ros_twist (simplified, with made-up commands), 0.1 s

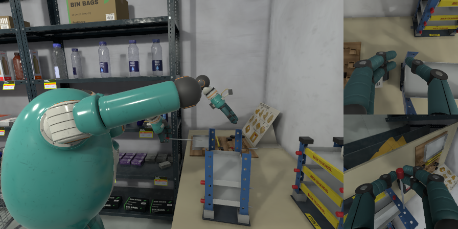R 406 79 219, 51 35 -79, 46 66 59, 7, tips 0 -14 145, 12 12 146, -12 8 147. L 693 -66 311, 54 -35 -77, -55 -83 -1, 16, tips 0 17 145, 12 -16 147, -12 -16 146. Base. Camera 115 -796 539, 33 92 -21, 94 -35 -3

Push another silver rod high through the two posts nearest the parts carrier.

right_twist: {linear: {x: 0.000, y: 0.000, z: 0.000}, angular: {x: 0.00, y: 0.00, z: 0.00}}
right_gripper: {position: 0.000}
right_thumb: {thumb_x: 0.000, thumb_y: 0.000, thumb_z: 0.000}
right_index: {index_x: 0.000, index_y: 0.000, index_z: 0.000}
right_middle: {middle_x: 0.000, middle_y: 0.000, middle_z: 0.000}
left_twist: {linear: {x: 0.006, y: -0.048, z: 0.007}, angular: {x: 0.06, y: 0.18, z: 0.02}}
left_gripper: {position: 0.016}
left_thumb: {thumb_x: 0.000, thumb_y: 0.000, thumb_z: 0.000}
left_index: {index_x: 0.000, index_y: 0.000, index_z: 0.000}
left_middle: {middle_x: 0.000, middle_y: 0.000, middle_z: 0.000}
cmd_vel: {linear: {x: 0.000, y: 0.000}, angular: {z: 0.00}}
